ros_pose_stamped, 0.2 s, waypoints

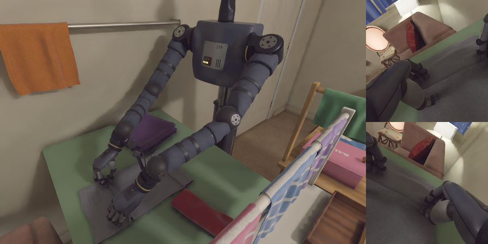R 696 -74 821, 12 19 -97, 98 -15 9, 0, tips 16 41 123, 20 56 126, 4 56 125, -12 51 122, -28 52 109. L 725 78 819, 3 -21 -98, -99 15 -6, 42, tips 15 -19 124, 21 -76 125, 4 -77 125, -12 -75 122, -28 -77 109. Base. Camera 905 490 1441, -65 -55 -53, -66 75 3
right_pose: {position: {x: 0.6960, y: -0.0739, z: 0.8211}, orientation: {x: -0.752, y: -0.650, z: -0.107, w: 0.033}}
right_gripper: {position: 0.0005}
right_thumb: {thumb_x: 0.0158, thumb_y: 0.0406, thumb_z: 0.1231}
right_index: {index_x: 0.0202, index_y: 0.0563, index_z: 0.1255}
right_middle: {middle_x: 0.0035, middle_y: 0.0557, middle_z: 0.1251}
right_ring: {ring_x: -0.0124, ring_y: 0.0507, ring_z: 0.1221}
right_little: {little_x: -0.0279, little_y: 0.0524, little_z: 0.1094}
left_pose: {position: {x: 0.7254, y: 0.0775, z: 0.8188}, orientation: {x: 0.644, y: -0.757, z: 0.091, w: 0.058}}
left_gripper: {position: 0.0423}
left_thumb: {thumb_x: 0.0150, thumb_y: -0.0189, thumb_z: 0.1241}
left_index: {index_x: 0.0212, index_y: -0.0758, index_z: 0.1251}
left_middle: {middle_x: 0.0037, middle_y: -0.0766, middle_z: 0.1253}
left_ring: {ring_x: -0.0124, ring_y: -0.0750, ring_z: 0.1216}
left_little: {little_x: -0.0279, little_y: -0.0768, little_z: 0.1094}
base: {forward: 0.0000, left: 0.0000, turn_left: 0.000}

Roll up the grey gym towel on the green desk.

right_pose: {position: {x: 0.6963, y: -0.0739, z: 0.8207}, orientation: {x: -0.752, y: -0.650, z: -0.107, w: 0.033}}
right_gripper: {position: 0.0000}
right_thumb: {thumb_x: 0.0184, thumb_y: 0.0651, thumb_z: 0.1116}
right_index: {index_x: 0.0198, index_y: 0.0413, index_z: 0.1192}
right_middle: {middle_x: 0.0040, middle_y: 0.0480, middle_z: 0.1219}
right_ring: {ring_x: -0.0124, ring_y: 0.0500, ring_z: 0.1216}
right_little: {little_x: -0.0279, little_y: 0.0519, little_z: 0.1094}
left_pose: {position: {x: 0.7249, y: 0.0781, z: 0.8169}, orientation: {x: 0.643, y: -0.758, z: 0.098, w: 0.052}}
left_gripper: {position: 0.0075}
left_thumb: {thumb_x: 0.0171, thumb_y: -0.0461, thumb_z: 0.1169}
left_index: {index_x: 0.0202, index_y: -0.0620, index_z: 0.1225}
left_middle: {middle_x: 0.0037, middle_y: -0.0689, middle_z: 0.1232}
left_ring: {ring_x: -0.0124, ring_y: -0.0712, ring_z: 0.1216}
left_little: {little_x: -0.0279, little_y: -0.0731, little_z: 0.1094}
